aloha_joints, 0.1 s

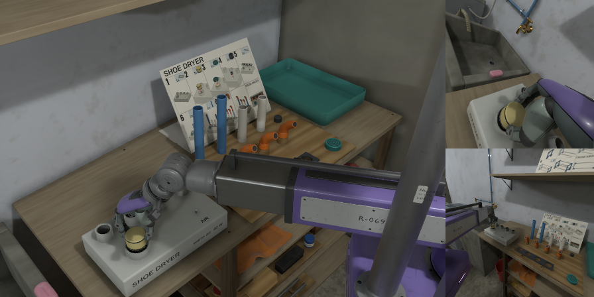R joints -86 87 121 2 -50 0, 72 715 131, -4 0 -100, 6 100 0, 42, tips 15 16 122, 24 74 123, 6 73 123, -8 29 64, -17 31 57. Torso joints 706. Base. Camera -578 339 918, 78 19 -60, 23 -97 0
[-1.507, 1.514, 0.121, 0.043, -0.864, -0.007, 0.45, 0.015, 0.016, 0.122, 0.024, 0.074, 0.123, 0.006, 0.073, 0.123, -0.008, 0.029, 0.064, -0.017, 0.031, 0.057, 0.706, 0.000, 0.000, 0.000]

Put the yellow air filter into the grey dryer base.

[-1.505, 1.504, 0.122, 0.051, -0.855, -0.010, 0.29, 0.017, 0.040, 0.117, 0.022, 0.061, 0.121, 0.006, 0.062, 0.119, -0.008, 0.029, 0.063, -0.016, 0.031, 0.057, 0.706, 0.000, 0.000, -0.001]
